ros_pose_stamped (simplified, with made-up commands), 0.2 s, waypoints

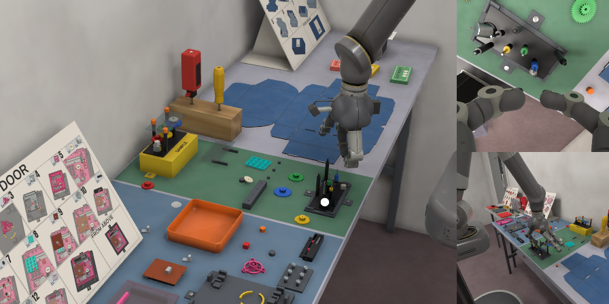R 412 -130 94, 0 1 -100, 56 -83 0, 16, tips 0 -21 158, 30 122 159, 0 18 160, -30 124 157. Base. Camera -36 1360 1002, 39 -77 -50, -89 -46 1
pose: {position: {x: 0.4120, y: -0.1299, z: 0.0937}, orientation: {x: -0.956, y: -0.293, z: -0.001, w: 0.003}}
gripper: {position: 0.0158}
thumb: {thumb_x: 0.0000, thumb_y: -0.0208, thumb_z: 0.1576}
index: {index_x: 0.0303, index_y: 0.1221, index_z: 0.1593}
middle: {middle_x: 0.0000, middle_y: 0.0183, middle_z: 0.1601}
ring: {ring_x: -0.0303, ring_y: 0.1244, ring_z: 0.1573}
base: {forward: 0.0000, left: 0.0000, turn_left: 0.000}

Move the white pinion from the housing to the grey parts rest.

pose: {position: {x: 0.4122, y: -0.1299, z: 0.0855}, orientation: {x: -0.956, y: -0.293, z: -0.002, w: 0.002}}
thumb: {thumb_x: 0.0000, thumb_y: -0.0199, thumb_z: 0.1578}
index: {index_x: 0.0303, index_y: 0.1255, index_z: 0.1560}
middle: {middle_x: 0.0000, middle_y: 0.0183, middle_z: 0.1600}
ring: {ring_x: -0.0303, ring_y: 0.1248, ring_z: 0.1573}
base: {forward: -0.0007, left: -0.0001, turn_left: 0.000}
